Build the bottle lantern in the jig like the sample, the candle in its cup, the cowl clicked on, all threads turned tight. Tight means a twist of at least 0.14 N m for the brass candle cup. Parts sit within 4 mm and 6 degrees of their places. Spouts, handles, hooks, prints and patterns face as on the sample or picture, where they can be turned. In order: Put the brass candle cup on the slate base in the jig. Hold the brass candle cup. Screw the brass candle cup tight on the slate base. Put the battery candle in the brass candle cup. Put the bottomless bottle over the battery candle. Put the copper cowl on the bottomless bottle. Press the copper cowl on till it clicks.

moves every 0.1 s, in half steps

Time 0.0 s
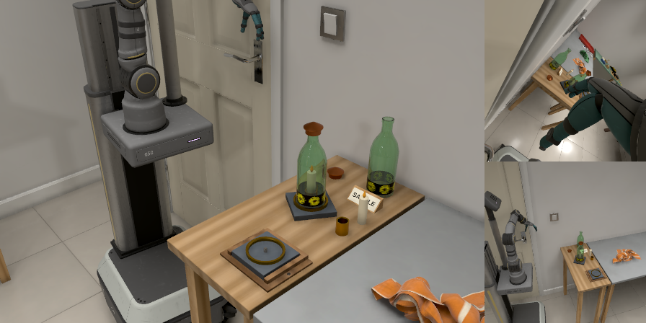C530 R503612638500600500552500415080t513490603i520589604m505590605e417575623

R499498497
hold
Ri501500500
R499500497m501500500
Ri502500500m502500500
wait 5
B502500494
B508500480
B515499463
B521499449
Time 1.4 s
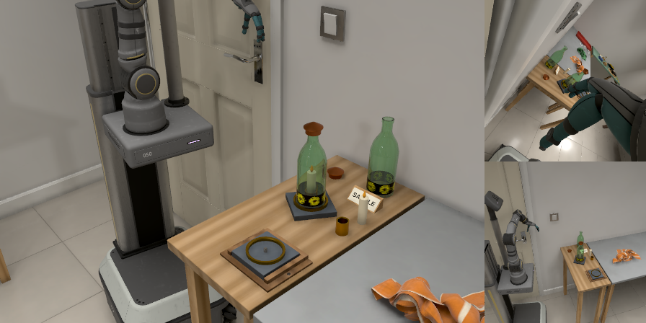C530 R504612630500600500547500412080t513490603i520589604m505590605e418575620

B524498441
B525498440
B522498447
B516499460
B508500478
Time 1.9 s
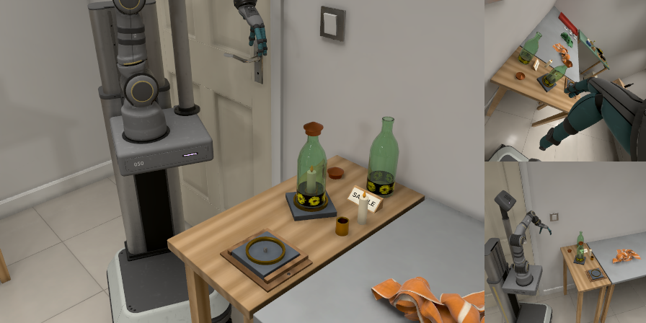C530 R506612599500600500529500404080t513490603i520589604m505590605e419575608

B506503494
B513508501
B527516501
B539523500
B546528500
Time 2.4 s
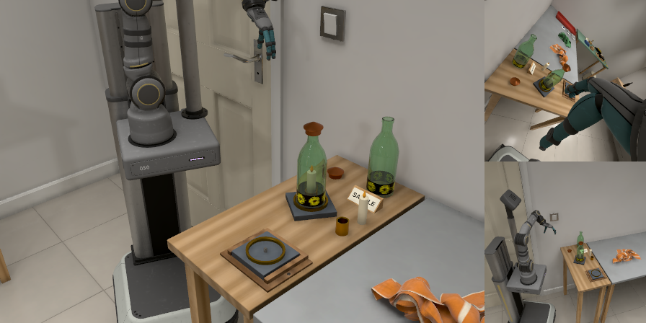C530 R514612590500600500528500404080t513490603i520589604m505590605e428575599

B549530500
B547528500
B541525500
B532519500
B519511500
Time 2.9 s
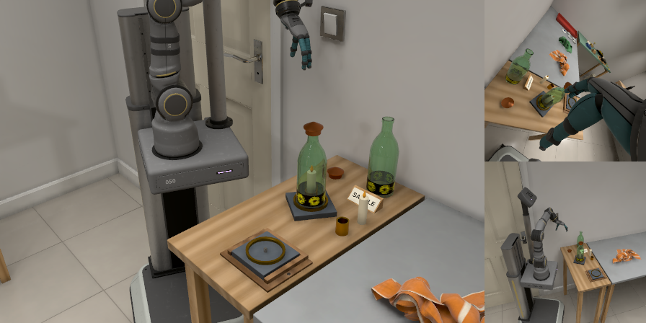C530 R535612572500600500528500404080t513490603i520589604m505590605e448575581

hold
hold
hold
hold
hold
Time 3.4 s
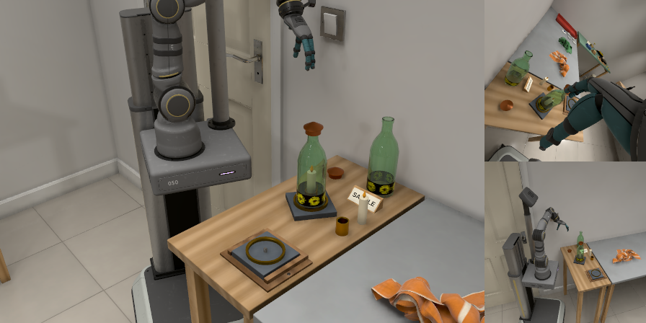C530 R535612571500600500528500404080t513490603i520589604m505590605e449575580

hold
hold
R509510480501494498500t500504501i500493501m500496500
R522522459502486496500t500509501i500487501m500490500
R538538432503478493500i500494501m500488500
R549548412504470491500t500506500i500496500m500495500
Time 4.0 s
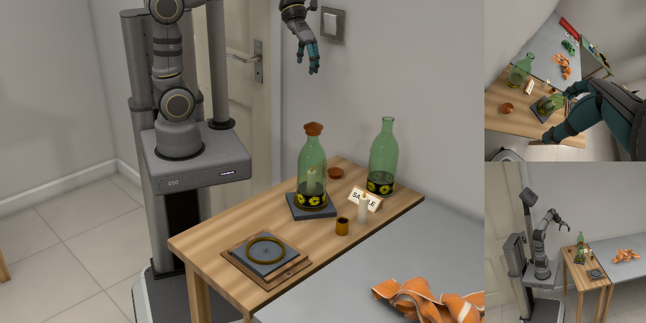C530 R538615566501600501533500406070t513497605i520579606m505581605e449575579

R558556396505466489500t500505500i500497500m500495500
R561562389505464489500t500504500
R565564386505462489500t500506501i500499500
R563566385506460487500t500517500i500494500m500492499
R560566382507458488500t500503500i500499500m500498500
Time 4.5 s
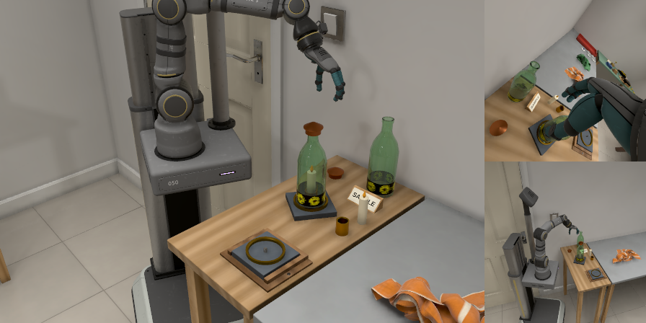C530 R551627547506600506555501417055t513507605i520575606m505574605e454575578

R554568380508458486500t500496499m500501500
R546568374508454486500
R537570370508452486500m500502500
R522572368511448485500t500498500
R510574367513444486500
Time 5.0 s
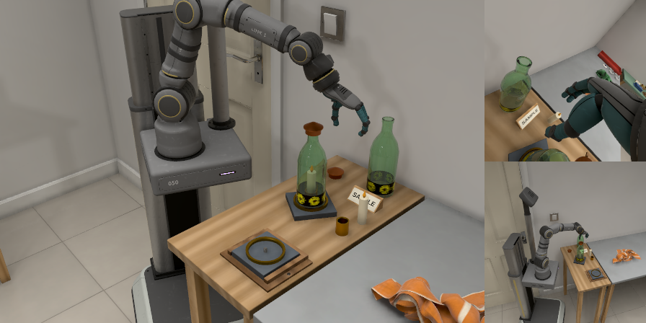C530 R560641524509598515578502438059t513504604i520575606m505575605e469579572

R493578371515440485500
R480582376517438486500
R472594390517442486500
R471606407516448489500e538590381
R476616431512460492500e531590402
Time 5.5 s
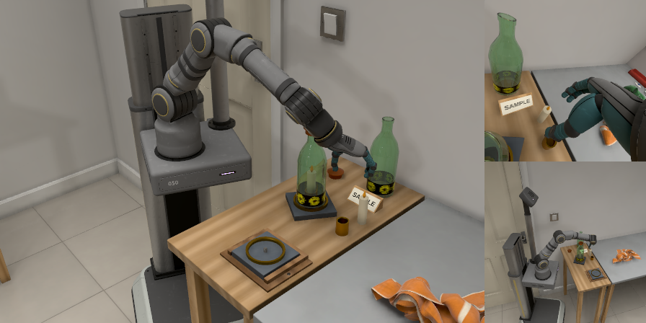C530 R557658502507595529596501473059t513503604i520575606m505575605e479592549

R482620451509472495500e527584422
R488608473e519566447
R493588486e512546466
R496556494
R496528498500498500500
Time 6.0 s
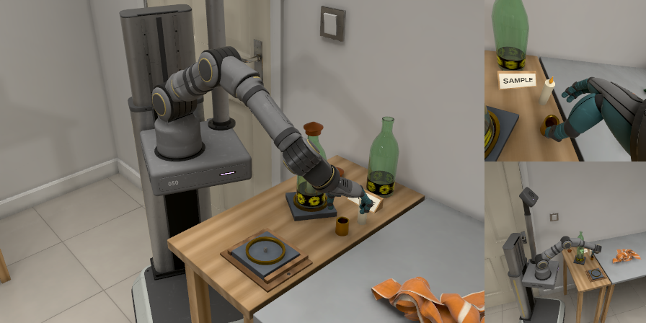C530 R555678496505594534599500485059t513503604i520575606m505575605e483604539

hold
hold
R498500499
hold
R498502499t500503500i500499500m500497500
R496518500t500506500i500496500m500495500
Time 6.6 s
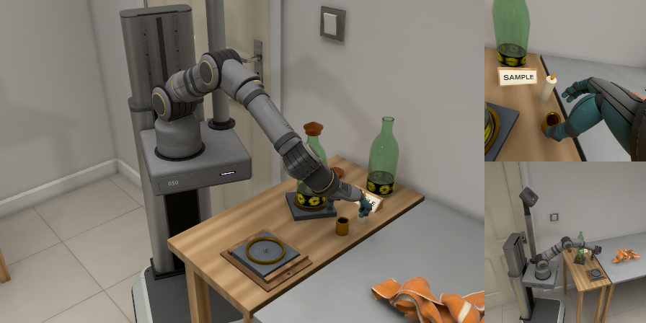C530 R555680496505594534599500485057t513504604i520574606m505574605e483605538

R493536501m500495500
R493550501t500505500i500496500m500495500
R496554500t500505500i500496500m500495500
R496540500t500505500i500496500m500495500
R498522499t500504500i500496500m500495500
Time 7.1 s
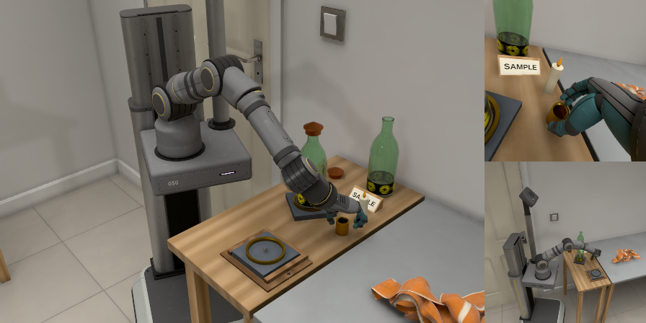C530 R554688496505594534599500485042t513512604i520568606m505566605e484608536

Rt500504500i500495500m500495500
Rt500504500i500495500m500495500
Rt500504500i500494500m500495500
Rt500504500i500494500m500495500
Rt500499500i500494500m500495500
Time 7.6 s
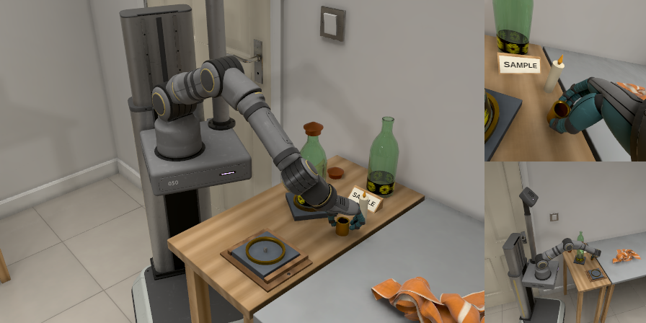C530 R554689496505594534599500485029t513517605i520560606m505558605e484609536

Ri500494500m500495500
Ri500494500m500495500
Ri500494500m500501500
Ri500493500
Rt500508499i500497499m500497499
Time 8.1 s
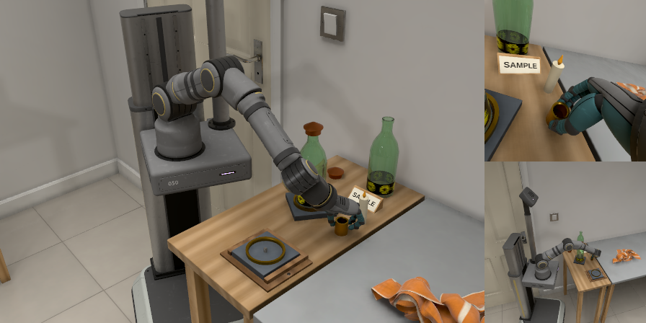C530 R554689496505594534599500485028t513514605i520553606m505556605e484609536

Rt501514498i499496498m500493498
Rt501518496i499494497m500492497
Rt501513498i499494498m500495499
Rt501511498
Rm500495498
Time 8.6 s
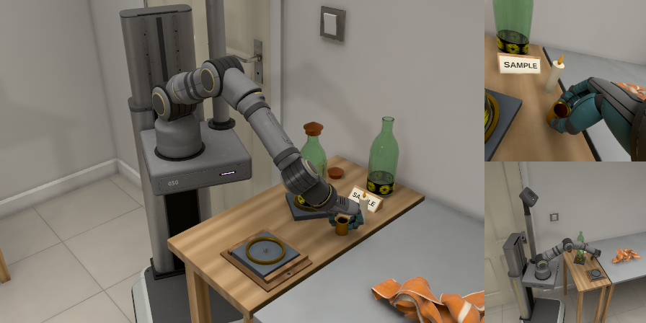C530 R554689496505594534599500485024t513517604i521554606m505554605e484609536

R496498498
hold
hold
R496480498501496498500
R493462497501488498500
